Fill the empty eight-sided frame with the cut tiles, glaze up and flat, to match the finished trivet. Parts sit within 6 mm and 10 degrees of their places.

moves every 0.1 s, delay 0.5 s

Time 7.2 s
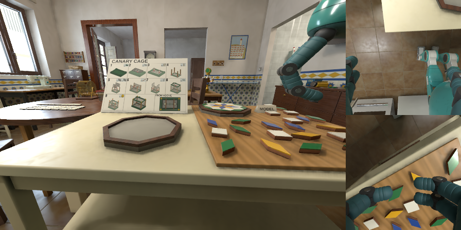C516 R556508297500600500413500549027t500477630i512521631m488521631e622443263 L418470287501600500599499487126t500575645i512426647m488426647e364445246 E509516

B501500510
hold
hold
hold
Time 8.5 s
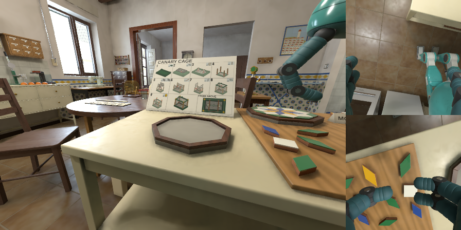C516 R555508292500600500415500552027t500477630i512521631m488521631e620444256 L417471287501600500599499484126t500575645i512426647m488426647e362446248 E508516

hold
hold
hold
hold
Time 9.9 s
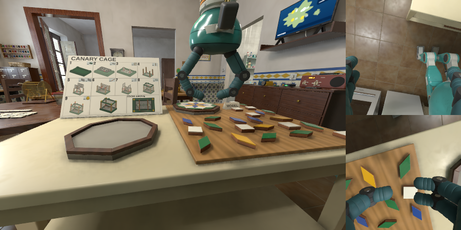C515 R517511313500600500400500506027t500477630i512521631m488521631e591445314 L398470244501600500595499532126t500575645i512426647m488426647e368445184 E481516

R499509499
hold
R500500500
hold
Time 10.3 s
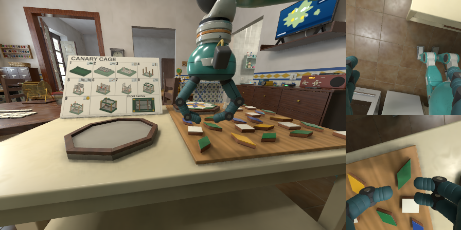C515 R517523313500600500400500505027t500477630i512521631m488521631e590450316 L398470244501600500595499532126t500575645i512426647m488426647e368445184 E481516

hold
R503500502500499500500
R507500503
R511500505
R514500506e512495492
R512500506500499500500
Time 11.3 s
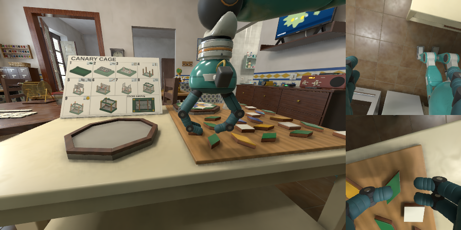C515 R519528313500600500400500504027t500477630i512521631m488521631e591452315 L398470244501600500595499532126t500575645i512426647m488426647e368445184 E481516

hold
hold
R500504500
R500509501
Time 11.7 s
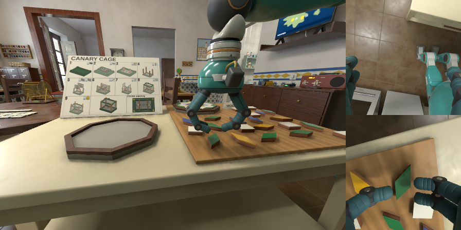C515 R523528315500600500400500504027t500477630i512521631m488521631e595451313 L398470244501600500595499532126t500575645i512426647m488426647e368445184 E481516

R500511501
R500511500500501500500
R500510500
R500508500
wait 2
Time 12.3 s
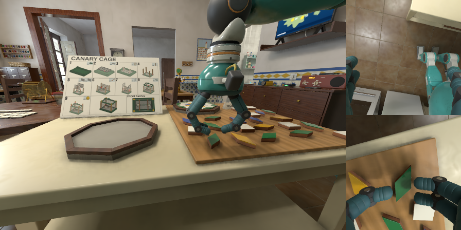C515 R523530315500600500400500503027t500477630i512521631m488521631e595453313 L398470244501600500595499532126t500575645i512426647m488426647e368445184 E481516

R500500501t500505500i500496500m500496500
Rt500506500i500495500m500495500
Ri500495500m500495500
Rt500499500i500499500m500498500
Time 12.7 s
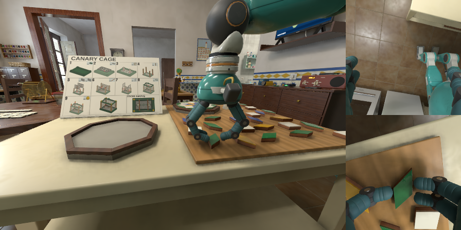C515 R523534315500600500400500504027t500477630i512521631m488521631e594454314 L398470244501600500595499532126t500575645i512426647m488426647e368445184 E481516

Rt500501498i500499499m500499499
Rt500502497i500498498m500498498
R500500500i500498499
R500494499t500504498i500497499m500497499
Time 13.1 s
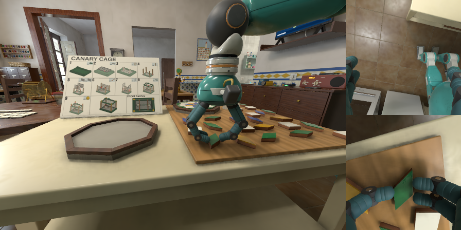C515 R523534316500600500400500504021t500481630i512519631m488519631e594454314 L398470244501600500595499532126t500575645i512426647m488426647e368445184 E481516

R498487500
R490484501t500505499i500496499m500496499
R481484502t500505498m500495498
R469488504
R460493505
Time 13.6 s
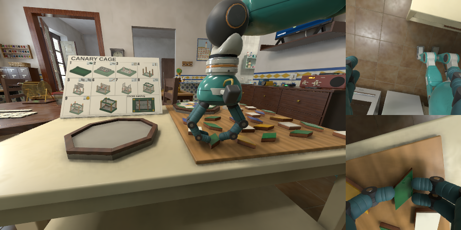C515 R523533315500600500400500504021t500480629i512518630m488518630e594454314 L398470244501600500595499532126t500575645i512426647m488426647e368445184 E481516

R453497506e455502518
R451499506e451500515
R452500506
R455501505500500501500
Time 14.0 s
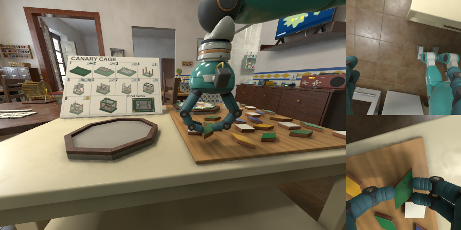C515 R515527317500600500400500504020t500480630i512518631m488518631e588452317 L398470244501600500595499532126t500575645i512426647m488426647e368445184 E481516

R461501505
R468501504
R477502503
R485503502
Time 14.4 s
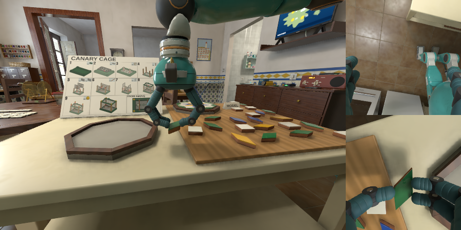C515 R495526319501600500400501504020t500480630i512518631m488518631e567453324 L398470244501600500595499532126t500575645i512426647m488426647e368445184 E481516

R492502501
hold
hold
hold
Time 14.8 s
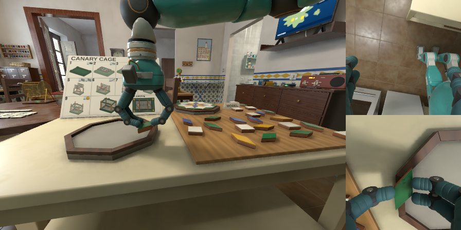C515 R481527321500600500400500504020t500480630i512518631m488518631e556455325 L398470244501600500595499532126t500575645i512426647m488426647e368445184 E481516

R501505499500501500500
R500509499
R500511499
R500510500
R501508499
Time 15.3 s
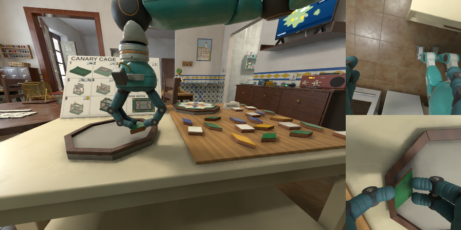C515 R478528321500600500400500504020t500480630i512518631m488518631e552456325 L398470244501600500595499532126t500575645i512426647m488426647e368445184 E481516

R501506499
Re501499500
hold
hold
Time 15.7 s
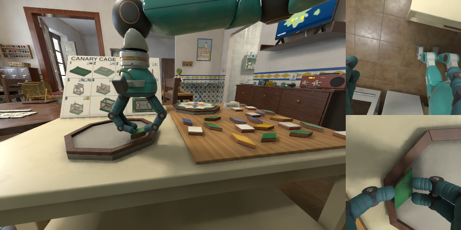C515 R478532321500600500400500505020t500480630i512518631m488518631e552459325 L398470244501600500595499532126t500575645i512426647m488426647e368445184 E481516

R501500500
Rt500504498m500496498
R500500500t500501499i500499499m500499499
Rt500499500i500501500m500501500
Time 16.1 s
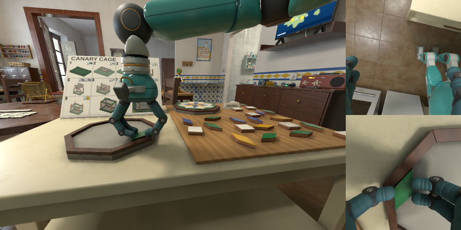C515 R479533321500600500400500505020t500480630i512518631m488518631e552459325 L398470244501600500595499532126t500575645i512426647m488426647e368445184 E481516

Rt500498500i500503500m500502500
Rt500497500m500503500
Rm500503500
Rt500499500
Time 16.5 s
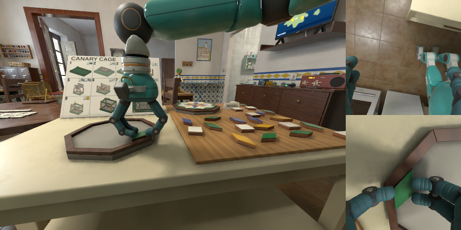C515 R479533321500600500400500505021t500480630i512518631m488518631e552459325 L398470244501600500595499532126t500575645i512426647m488426647e368445184 E481516

Ri500501500
R500499500
R501493500
R503488500
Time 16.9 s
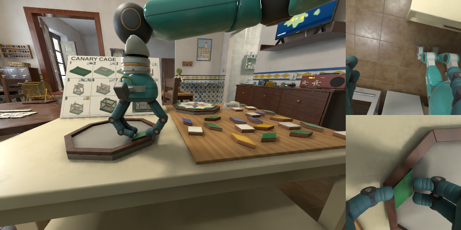C515 R479533321500600500400500505026t500478630i512521631m488521631e552459325 L398470244501600500595499532126t500575645i512426647m488426647e368445184 E481516

R512488502500501500500
R524491504500502500500
R536494507500503500500e536493497
R543498508500504500500e542491494
R549499508500504500500
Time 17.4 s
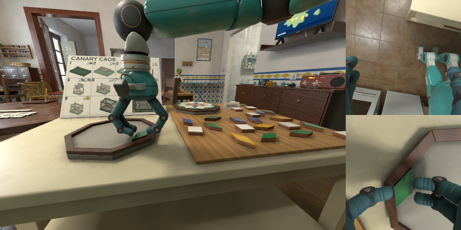C515 R479531321500600500400500505027t500478630i512521631m488521631e552458325 L398470244501600500595499532126t500575645i512426647m488426647e368445184 E481516

R551500508500504500500
R553501509499504499500
R553500509500504499500
R553500509500504500500
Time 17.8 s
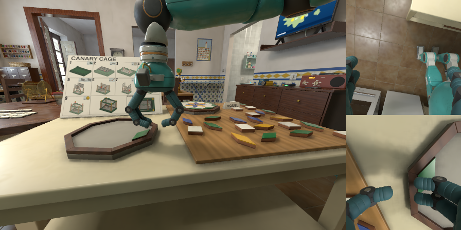C516 R497530328500600500400500510027t500478630i512521631m488521631e571456329 L402472250501600500595499532126t500575645i512426647m488426647e372447190 E481516

R552500509500504500500
R552500509500504499500e539493472
R552501509500504499500e536492470
R552500509500504500500e533492468
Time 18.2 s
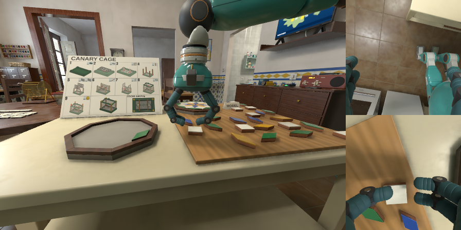C515 R516528327500600500401500515027t500478630i512521631m488521631e588453317 L398470244501600500595499532126t500575645i512426647m488426647e368445184 E481516

R553500509500504500500
R553500509500504500500
R553501509500504500500
R553500509500504500500
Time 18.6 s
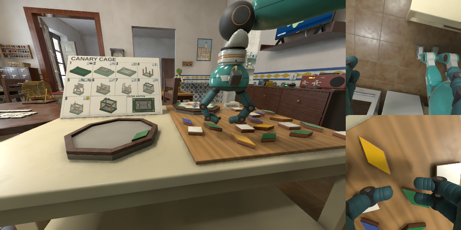C515 R539528330500600500402500521027t500478630i512521631m488521631e606450304 L398470244501600501595499532126t500575645i512426647m488426647e368445184 E481516

R552500509500504499500
R552500509500504499500
R552500509500504500500
R551500509500504500500
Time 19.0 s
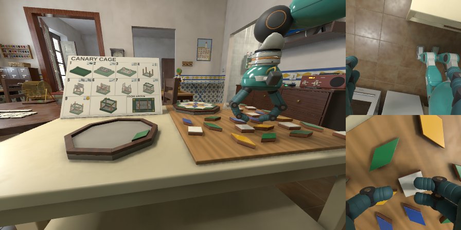C515 R562528334499600500404499527027t500478630i512521631m488521631e618448290 L398470244501600500595499532126t500575645i512426647m488426647e368445184 E481516

R547501509500504499500
R540502507500505499500
R533503506500504500500
R524504504501503500500
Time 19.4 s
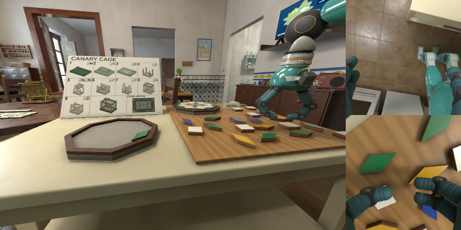C515 R584528338499600500406500533027t500478630i512521631m488521631e624445279 L398470244501600500595499532126t500575645i512426647m488426647e368445184 E481516

R517505503501502500500
R508503502
R502501501500501499500
hold
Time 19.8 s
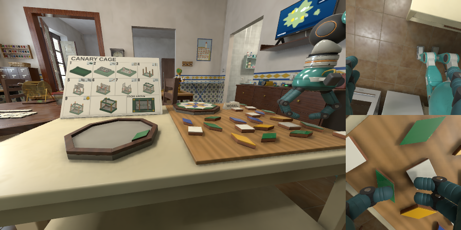C515 R602529341500600499408500539027t500478630i512521631m488521631e626444275 L398470244501600500595499532126t500575645i512426647m488426647e368445184 E481516

R499500500500500500500
hold
hold
R501505498
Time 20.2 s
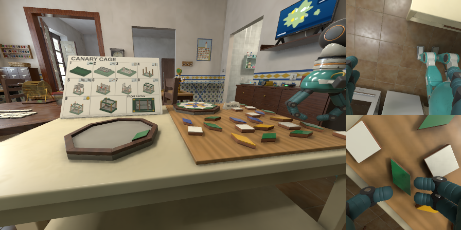C515 R607530341500600500409500541027t500478630i512521631m488521631e626444274 L398470244501600500595499532126t500575645i512426647m488426647e368445184 E481516

R501509497500499500500
R501510498
R500509499
R500505500
hold
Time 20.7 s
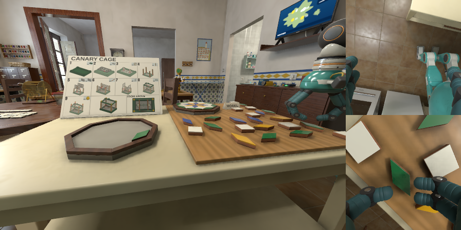C515 R607530341500600500409500541027t500478630i512521631m488521631e626444274 L398470244501600500595499532126t500575645i512426647m488426647e368445184 E481516

hold
Rt500505500i500495500m500495500
hold
Rt500505500i500495500m500495500
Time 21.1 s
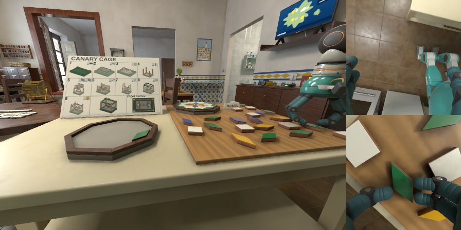C515 R607534341500600500408500540027t500478630i512521631m488521631e626445275 L398470244501600500595499532126t500575645i512426647m488426647e368445184 E481516

Rt500499499i500499499m500500499
Rt500501498i500498499m500499499
Rt500502498m500498499
R500497500t500503499i500498499m500497499
R500491500t500504499i500497499
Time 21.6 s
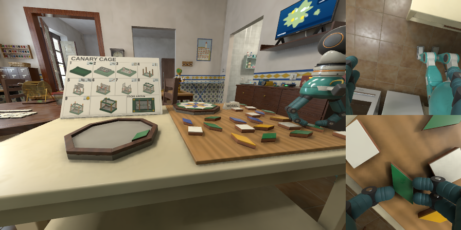C515 R607534341500600500408500540021t500480630i512519631m488518631e626445275 L398470244501600500595499532126t500575645i512426647m488426647e368445184 E481516

R494485500500499500500t500505498i500496499m500496499
R485484500
R473486500500498500500t500506497i500495498m500495498
R462492499499496500500
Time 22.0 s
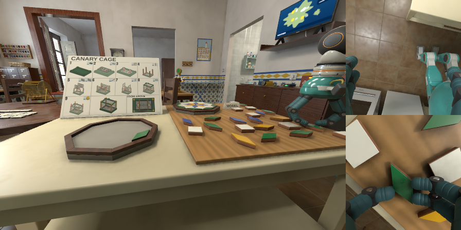C515 R607534341500600500408500540021t500480629i512518631m488518630e626445275 L398470244501600500595499532126t500575645i512426647m488426647e368445184 E481516

R455496499499496500500
R450498499500496500500
R447499500500496500500
R446500500500496500500
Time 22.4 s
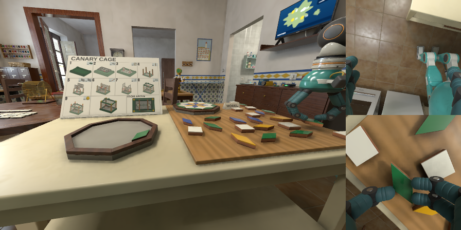C515 R604529341500600500408500539020t500480630i512518631m488518631e626444274 L398470244501600500595499532126t500575645i512426647m488426647e368445184 E481516

R447500500500496500500e483505529
R448500499500496501500
R447499499500496501500
R447501499500496500500
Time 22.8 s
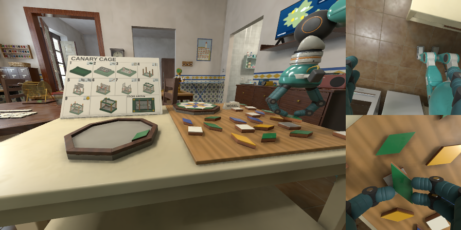C515 R586526340500600500406500534020t500480630i512518631m488518631e623445280 L398470244501600500595499532126t500575645i512426647m488426647e368445184 E481516

R447500500500496500500
R447500499500496500500e466503531
R447499499500496501500
R447499500500496501500
